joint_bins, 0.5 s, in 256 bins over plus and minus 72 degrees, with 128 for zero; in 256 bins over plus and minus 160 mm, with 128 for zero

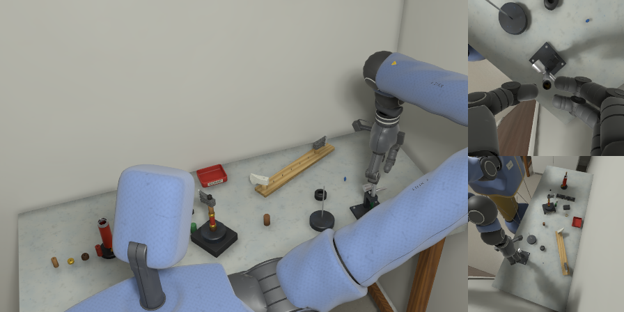R joints 17 126 -21 119 -72 29 162, 440 -685 167, 0 0 -100, 65 -76 0, 20, tips 0 -22 159, 15 21 160, -15 20 160. Torso joints 543. Base. Camera -548 7 1211, 74 -21 -64, -32 -95 -5

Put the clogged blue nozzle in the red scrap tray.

117 135 133 122 136 134 119 35 128 128 128 128 128 128 128 128 128 128 128 128 128
